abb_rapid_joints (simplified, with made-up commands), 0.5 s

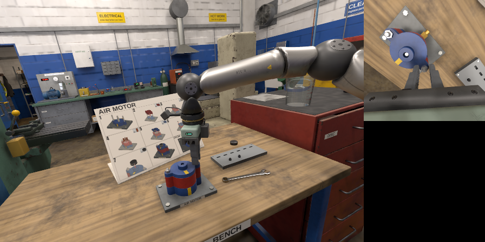R joints 70 55 67 74 130 -81 18, 537 -358 105, 0 0 -100, -42 -91 0, 21. Torso joints 464. Base. Camera 623 102 377, -11 -95 -29, -98 15 -11
MoveAbsJ [70.0,55.1,66.9,74.1,130.2,-81.0,18.1], v10, fine, tool0;
g_MoveTo 21.0;
Set_torso [463.5];
Set_base [0.0,0.0,0.0];

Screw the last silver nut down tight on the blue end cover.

MoveAbsJ [72.4,61.3,77.3,74.1,120.9,-86.7,-45.6], v100, fine, tool0;
